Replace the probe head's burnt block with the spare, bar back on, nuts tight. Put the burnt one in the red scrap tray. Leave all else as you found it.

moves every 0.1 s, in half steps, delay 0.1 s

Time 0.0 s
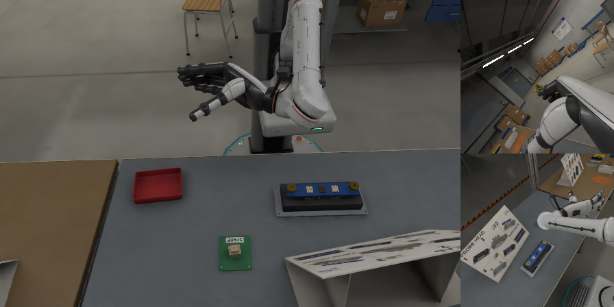C549 R471629416404510475474492596137t521485675i530648677m506649678r482650673l460647646e550592496

hold
B495500500
B482500500
R500498504 B468500500
B464500500
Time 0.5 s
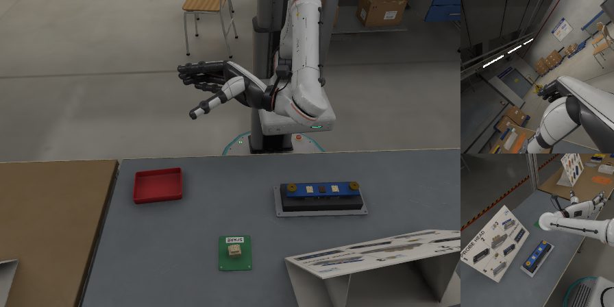C549 R470629420404511475474491596137t521484675i530648677m506649678r482650673l460647646e550592499

B472500500
B487500500
R500502496
hold
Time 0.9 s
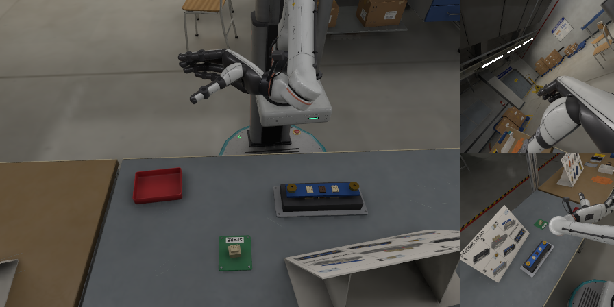C549 R469628431404510475474492596137t521484675i530649677m506649678r482650673l460647646e549592511

hold
hold
hold
Rr500498500
Ri502500500m501500500r500472500l501489505
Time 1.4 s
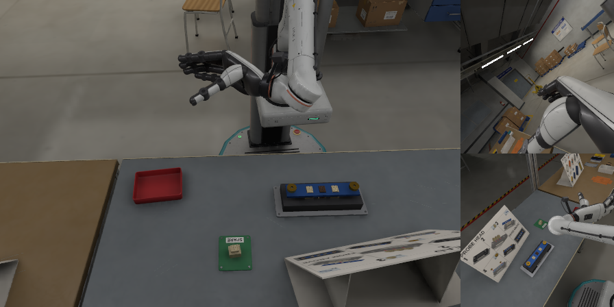C549 R469629431404510475474492596137t521484675i530649677m506649678r482650673l460647646e549592511

Ri503500500m502500500r501427480l505450508
Ri503500500m503500500r503415438l510415480
Rr503448428l509427439
Rr502485455l506467439
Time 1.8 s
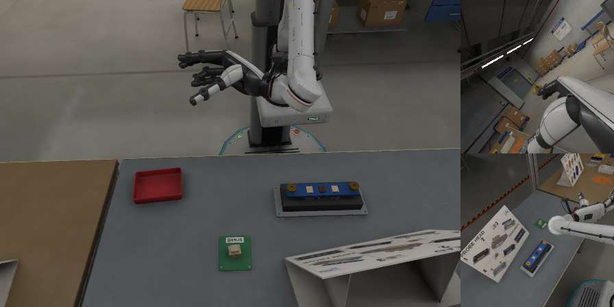C549 R469629431404510475474492596137t521484675i533648677m508649678r484571645l465587650e549592511

Rl500498464
Rr501500497l500501492
R503500501502500499500t500502501i500494501m500497500r500501494l500501495
R511506495509496492500t500508501i500489501m500492500
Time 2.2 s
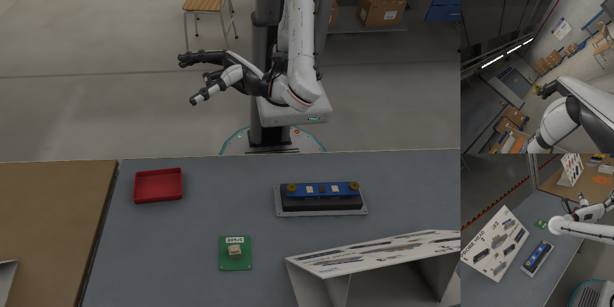C549 R469629431404510475474492596137t521484675i533648677m509649678r486556600l470555588e549592511

R524512490517492482500t500513501i500487500m500488500
R539518483528488473500t500513501i500489500m500488500
R549524477537484465500i500488500m500488500
R557530471542478462500i500488500m500488500
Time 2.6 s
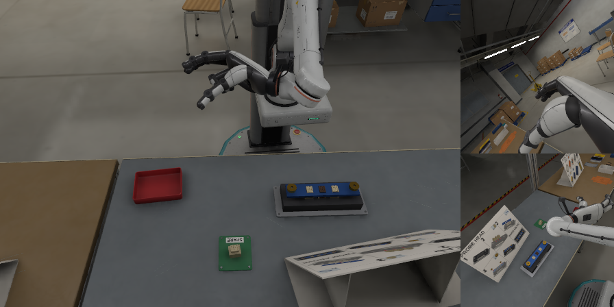C549 R475632428407526472467483593118t521496676i533633678m509637678r486557594l470555585e550591513

R562532466543474459500i500489500m500488500
R565536464543470459500t500502498i500488500m500488500
R567538463543468459500t500508499i500488500m500488500
R567540460542464462500t500511500i500488500m500488500
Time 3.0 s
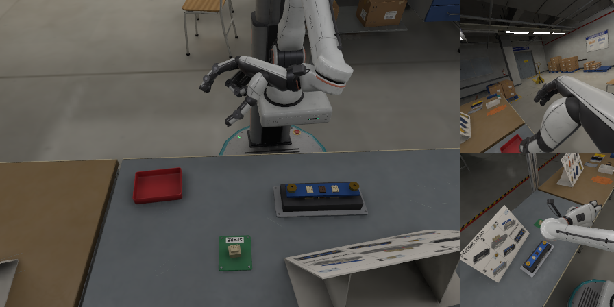C549 R489642421425560472444467576097t522501677i533617678m509621678r486557594l470555585e551591516

R569544459541460463500t500512500i500488500m500488500
R571546458538456462500t500512500i500488500m500488500
R571546458536454463500t500512500i500495500m500489500
R572548457533452465500t500512500i500496500m500495500
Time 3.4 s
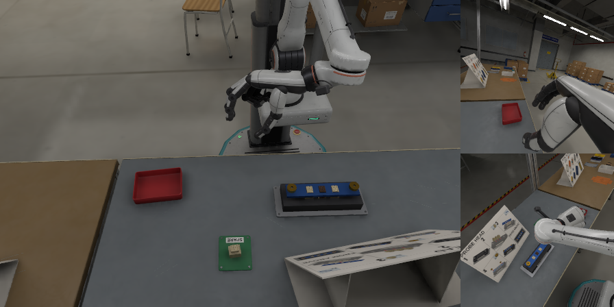C549 R506653412453586478418466545065t522516677i533601678m509604678r486557594l470555585e552591515

R576550455529448468500t500511500m500496500
R577552454528444469500t500511500
R576552455524444471500t500504499i500497499m500496499r500500499
R571548458519448474500t501516497i499491498m500491497r500500496l501501497
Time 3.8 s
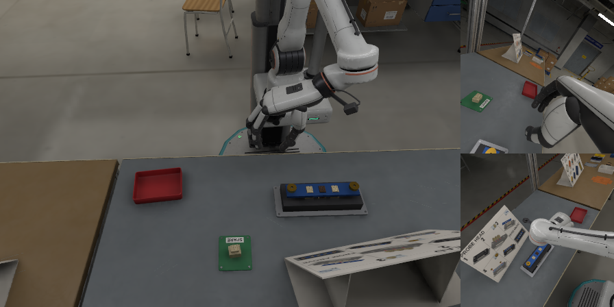C549 R524666402481598490402481503045t522531677i533597678m509597678r486557594l470555585e553591513

R564542463514454477500t500503500i500501500m500501500r500500499l501500500
R547532473508464483500t500506499i500499500m500499500r500500499l501500500
R530520484503476489500t499496502i501505501m500505502r500500502l500500502
R515508493499486494500t499497501l500500501
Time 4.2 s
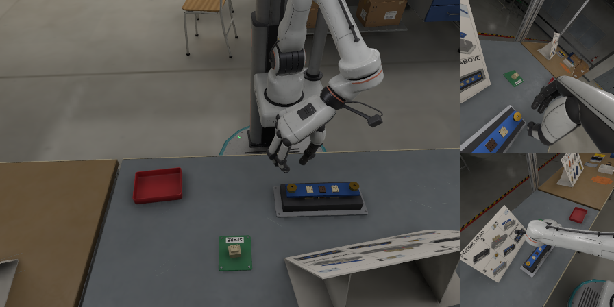C549 R538675395496600500404496471034t522539676i533593677m509594677r486557593l470556583e554592510

hold
hold
hold
hold
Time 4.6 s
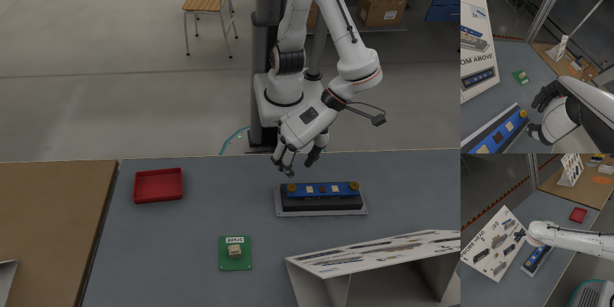C549 R541677394500600500407500462039t521536677i534596678m509597678r486557594l470555584e554592511

hold
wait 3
R496506498500508500500
R493516493500516500500
R493526488500522500500
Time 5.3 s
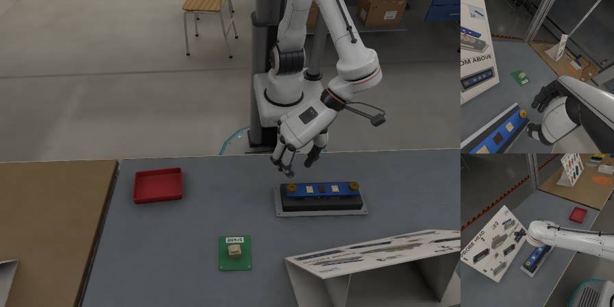C549 R541677393500600500406500465039t521536677i534596678m509597678r486557594l470555584e554592510

R492530486500528500500
R492528486500532500500
R492528486500532500500
R493530488500530500500
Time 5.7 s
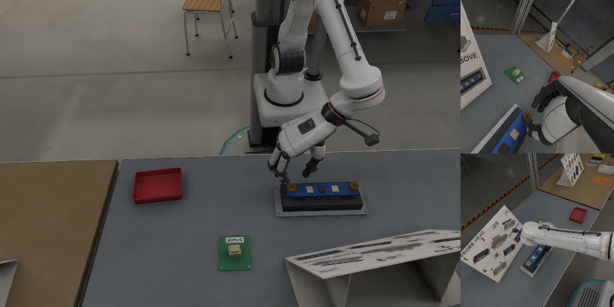C549 R539683390500600500401500485039t521536677i534596678m509597678r486557594l470555584e555595500

R492532491500528500500
R494530494500520500500
R497526499500510500500
R499514503
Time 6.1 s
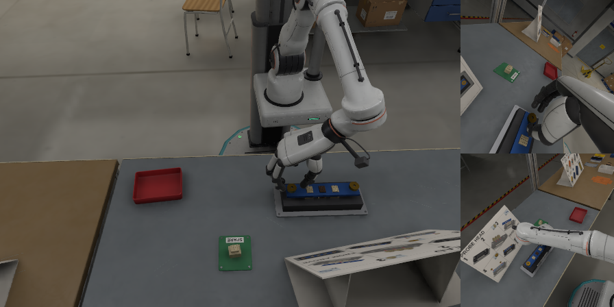C549 R538690388500600500400500505039t521536677i534596678m509597678r486557594l470555585e557600490

hold
hold
R498498501
R498504501
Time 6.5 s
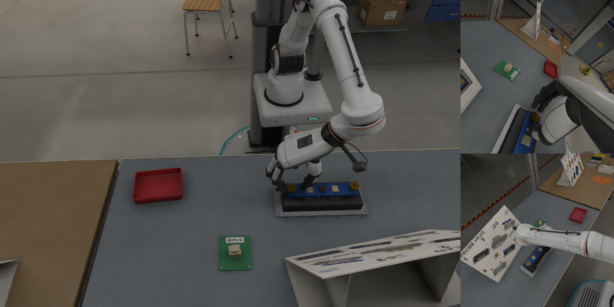C549 R538692388500600500400500507039t521536677i534596678m509597678r486557594l470555585e557600489

R498508501
R498510501
R498510501
R499498503
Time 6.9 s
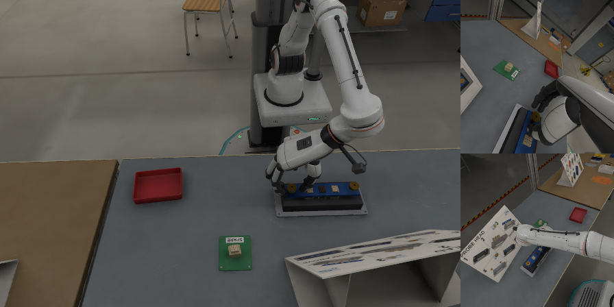C549 R538694388500600499400500506039t521536676i534596678m509597678r486557594l470555585e557600489

hold
Rt501500500
hold
hold
hold
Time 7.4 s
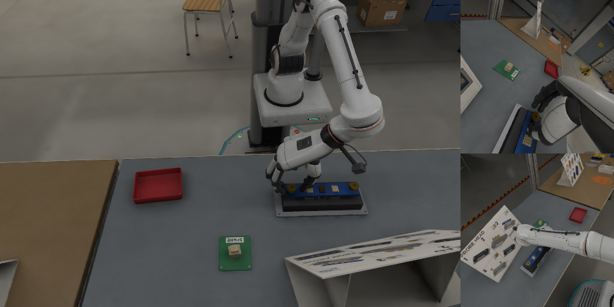C549 R538694388500600500400500507039t521536676i534596678m509597678r486557594l470555585e557600489

Rt500503500i500497500m500496500
Rt500504500i500496500m500495500
Rt500504500i500495500m500494500
R499496503t500504500i500495500m500494500
Rt500504500i500495500m500494500
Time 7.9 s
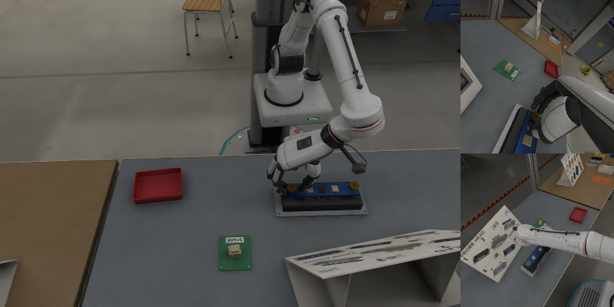C549 R538694388500600500400500507030t522540676i534592678m509591678r486557594l470555585e557600489

Rt500504500i500495500m500494500
Rt500504500i500495500m500494500
Rt499504500i500495500m500499499
Rt499499500i500495500m500500499
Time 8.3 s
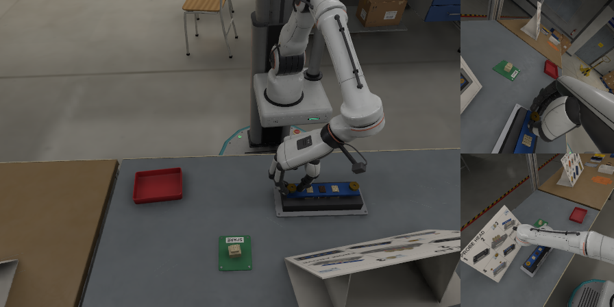C549 R538693388500600500400500507020t522544677i534585678m509586679r486557594l470555585e557600489

Ri500495500
Rt500507498i499498499m500495498r500500499
Rt501517496i498494497m500491497r500500496l500501497
Rt502525493i498489496m499487495l501500496
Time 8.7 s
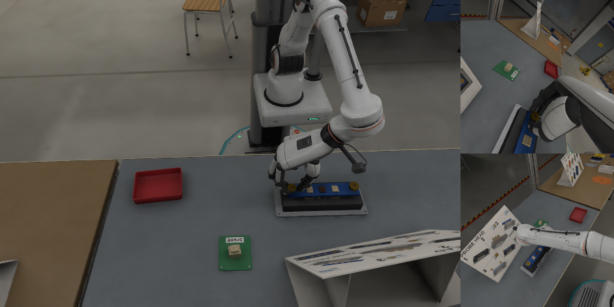C549 R538693388500600500400500507019t521544676i534583679m509586678r486557594l470555584e557600489

Rt502525492i498488495r500500496l501501496
R498498501500492500500m499486494r500500496l501501496
R498498501500464500500r500500496
R499498503500436500500i498489496r500501496l500501497
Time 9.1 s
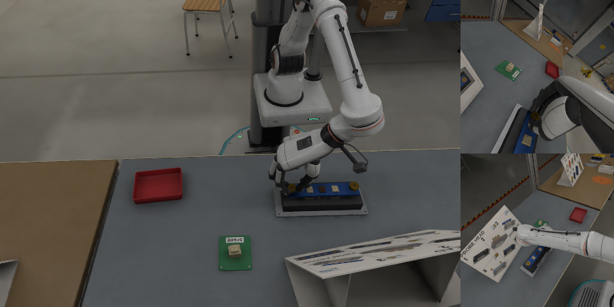C549 R538694388500600500400500504016t522547676i534582677m508585678r486557588l470557579e557600490

R498498504500424500500t500524492r500501496l500501497
R497498502499420498500
R497498502497420499500t496524492m500489495r500501496l500501497
R497498502497424499500
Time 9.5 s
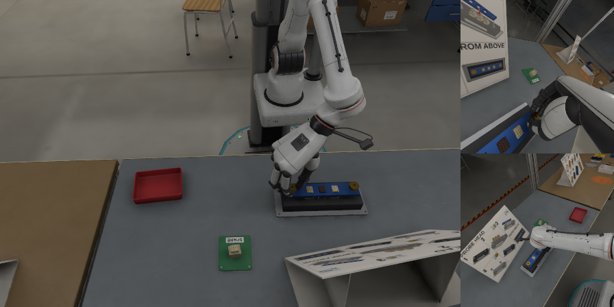C549 R538694388500600502416501446014t526547676i534581677m508583677r486558583l469558575e554594504

R497498502497430499500
R497498502496436498500t495524492i498491497r499502499l500501499
R497498502496444498500
R496498500497454499500
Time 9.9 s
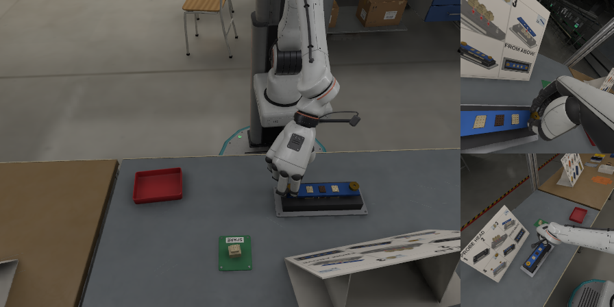C549 R539694388500600501453501412014t525547676i534581677m508583678r486559580l469559573e551591514

R496498500499460498500t495524492r500502499
R496498500499462498500
R496498500498462497500
R494498499498462497500
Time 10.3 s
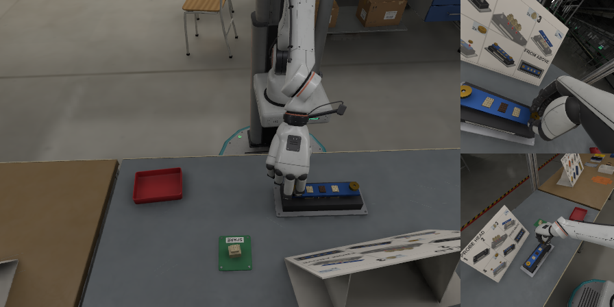C549 R539693388499600501483501402014t524547676i534581677m508584678r486561580l469560573e549591516

R494498499497462499500
R496498498497462499500t495524492i498492498
R496498498499462498500
R495498496499458498500
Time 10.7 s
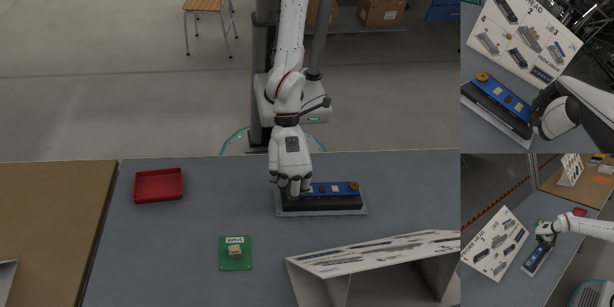C549 R538694388499600501511501401015t523546677i534580677m508584678r486561580l469560573e548591515

R495498496499454498500
R495498496498454497500
R495498496498470497500
Rt495525491i498493497
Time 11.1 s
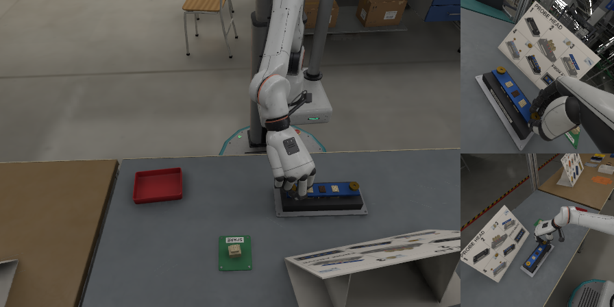C549 R538694389500600501542501409015t522546677i534580678m508583678r486561580l469560573e545592510

hold
hold
Rt497514496i499496499m500493497
R496496493t500501500i500499500m500499500
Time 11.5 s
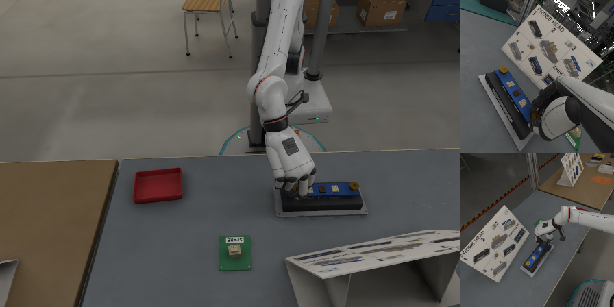C549 R538694389500600501544500410015t522546677i534580677m508584678r486561580l469560573e544593509

Rt500499500i500501500m500501500
R499496494t500499500i500502500m500502500
R499496494t499500499i500502500m500503500
R501494494t499500499i500503500m500503500
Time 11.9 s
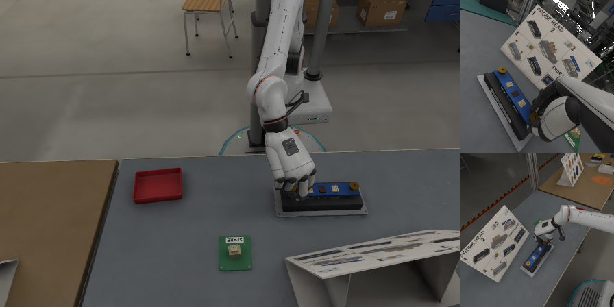C549 R538693388500600500544500410021t524541677i534582678m508585678r486561580l469560573e544593508

R502494496t498496499i500511500m500508500r500499502l500499502
R502496496t497493499i500513500m501510500r500499505l501497507
Rt497494499r500498505l501498504
Ri499505500r500497509l501498506
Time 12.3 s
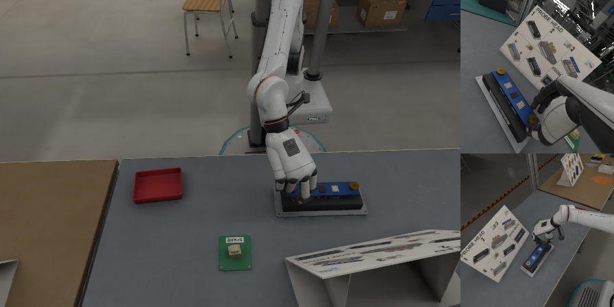C549 R539693387500600500544500410039t522534676i534594678m508595678r486560584l469557577e544593508

Rt500501500r500498507l501499506
Rt500503500r500499507
Rr500500503
Rt500502500r500500502l500499501
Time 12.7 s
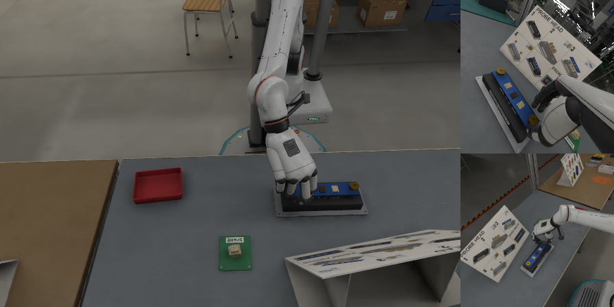C549 R539693387500600500544500410041t521534676i533597678m509597678r486557593l470556583e544593508

R499498498
R489498483
R483498468t500502500
R495500458
R516500454t500505500
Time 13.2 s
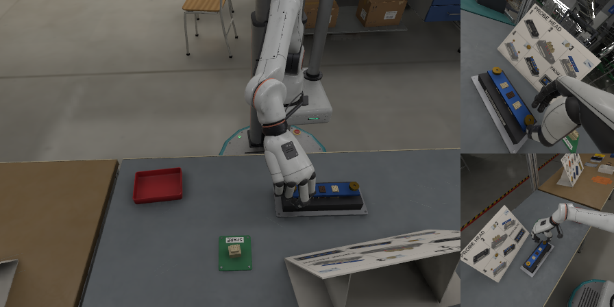C549 R537693383500600501544500410043t521532677i533597678m509597678r486557594l469555584e543594504

R535500469t502507500
R546500490498500501500t504508500
R543498516t506505500
R530498538
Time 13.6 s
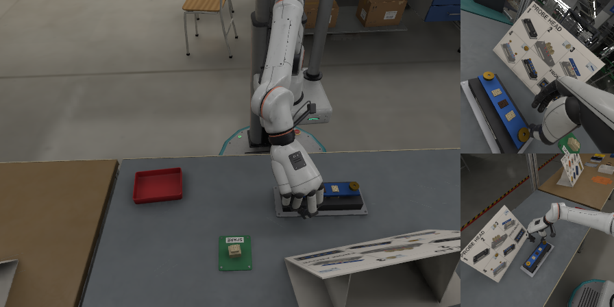C549 R542693376500600501544501410037t517539676i533597678m509597678r486557594l469555584e544596499

R505496546t501497500
R484498546t500494500
R463500532t498491501
R455500514t496490501
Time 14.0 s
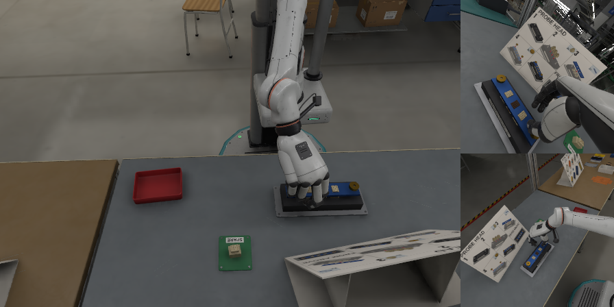C549 R545692385500600500544500410033t525543676i533597678m509597678r486557594l469555584e546593507

R459500488t494492501
R470500467t494496500
R494502457
R516500457t499503500
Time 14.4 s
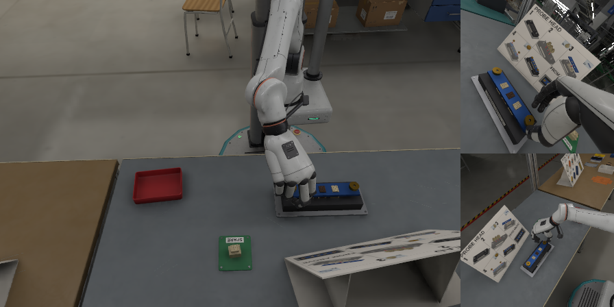C549 R537693383500600500544500410046t521530677i533597678m509597678r486557594l469555584e543594504

R534498472t501504500
R543498490t503507500
R542498514t506507500
R532500536t510505500
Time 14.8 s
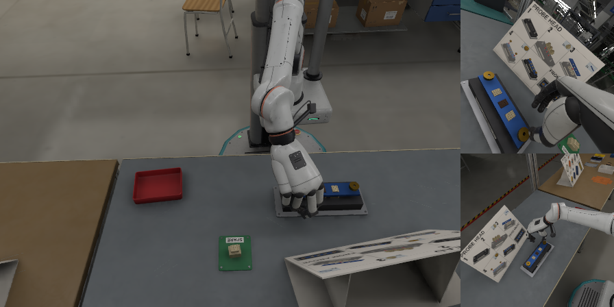C549 R542693376499600501544501410043t513533676i533597678m509597678r486557594l469555584e544596499

R513500551t513499501
R487498551t508495501
R466498536t503490502
R455500514t499492501
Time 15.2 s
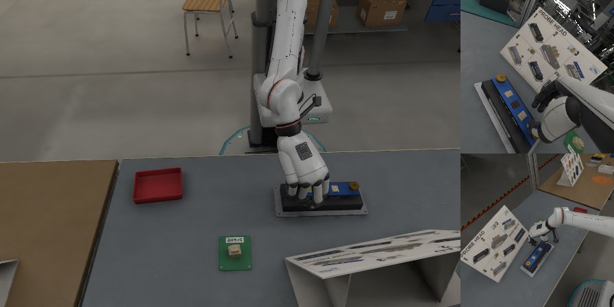C549 R545693385500600500544500410034t526542676i533597678m509597678r486557594l469555584e546593507

R460502489t496495501
R471500469t494497500
R494500457t494501500
R515498455t495505499
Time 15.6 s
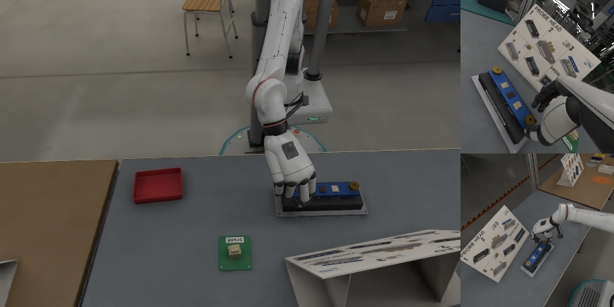C549 R537693384500600500544500410045t526531678i533597678m509597678r486557594l469555584e543594504

R535498469t498509499
R546498490t502510499
R543498516t505508499
R531498538t507503500
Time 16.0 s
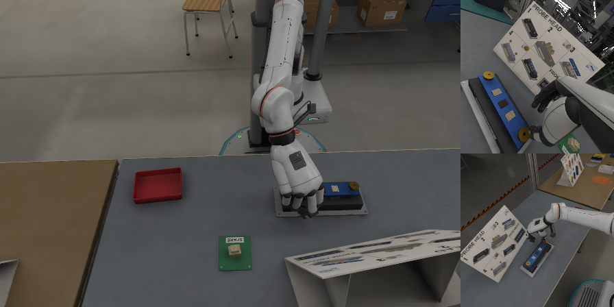C549 R542693376500600501544501410039t515536676i533597678m509597678r486557594l469555584e544596499

R506498548t507499501
R485500547t505495501
R466500536t502490502
R456498516t498490502
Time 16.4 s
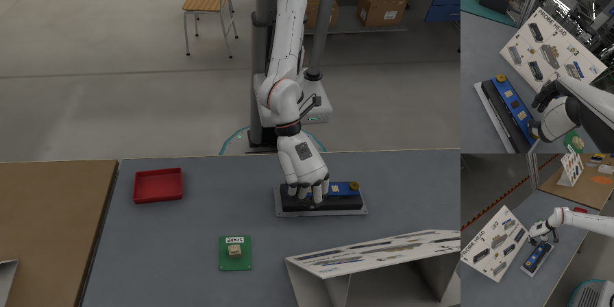C549 R545693384500600500544500410031t526545675i533597678m509597678r486557594l469555584e545593507

R459500490t494491502
R470500467t493495501
R493500455t493499500
R515500455t495504499
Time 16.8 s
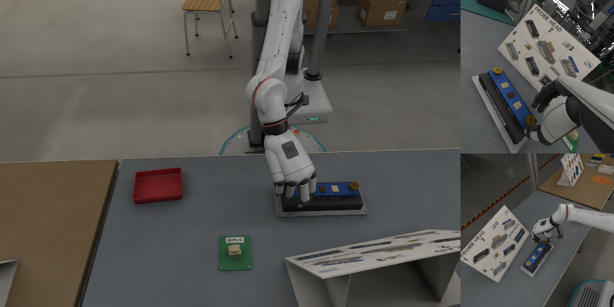C549 R537693383500600500544500410046t524529678i533597678m509597678r486557594l469555584e543594504

R533498470t498507498
R544498491t502509498
R543498516t505508499
R532498536t508504500
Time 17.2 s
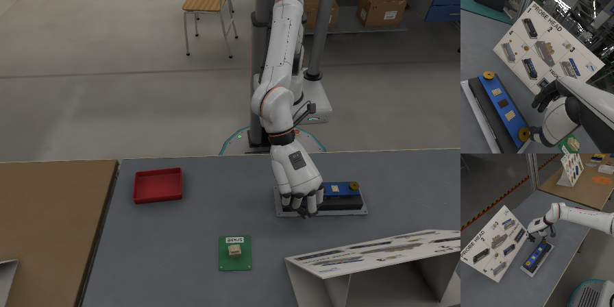C549 R542693376500600501544501410041t514535676i533597678m509597678r486557594l469555584e544596499

R509498549t508498501
R486500549t506495502
R466500536t503490503
R455500514t498490502
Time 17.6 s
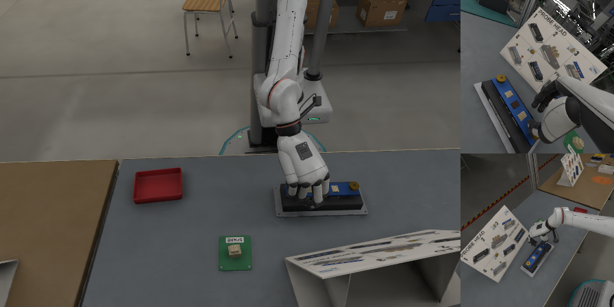C549 R545693384500600500544500410032t525544675i533597678m509597678r486557594l469555584e546593507

R458500489t495491501
R470500467t493495500
R492500458t494500500
R516500457t495505500
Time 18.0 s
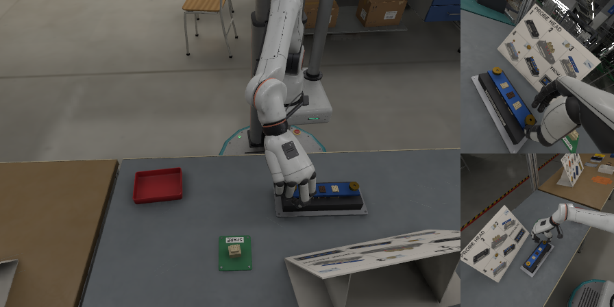C549 R537693383500600500544500410047t524529677i533597678m509597678r486557594l469555584e543594504

R535498469t498508499
R545498489t502510499
R543498516t506508499
R529498539t507502500
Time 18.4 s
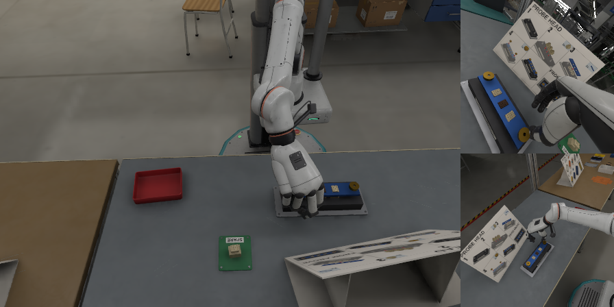C549 R541693376500600501544501410042t515533677i533597678m509597678r486557594l469555584e544596499

R504496547t504498500
R485498547t502495501
R465500531t499495501
R457500515t497495501
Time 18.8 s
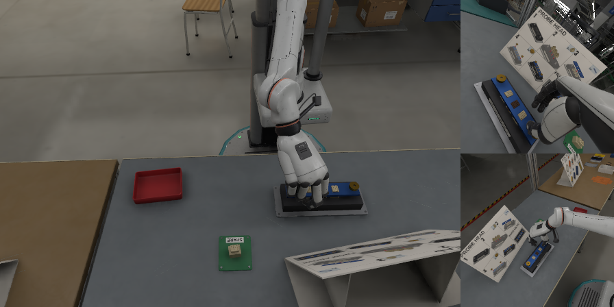C549 R545693385500600500544500410036t525540676i533597678m509597678r486557594l469555584e545593507

R471500506
R489498502t496500500
hold
Rt499501500
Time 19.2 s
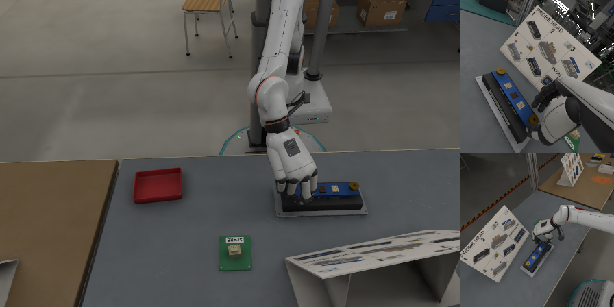C549 R539693386500600500544500410041t522535677i533597678m509597678r486557594l469555584e544593508

hold
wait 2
R489498486t501501500
R482500467
R494500457
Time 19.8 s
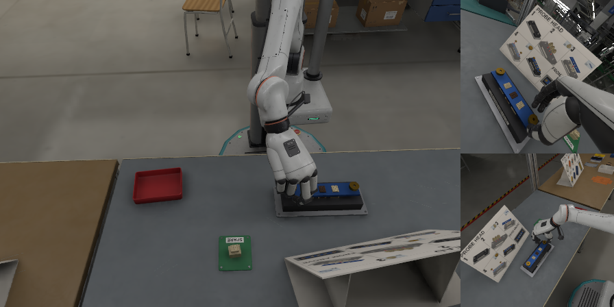C549 R538692385500600500544500410042t521534677i533597678m509597678r486557594l469555584e544593506

R517500456t501505499
R536498471
R546498490t504504499
R541498517
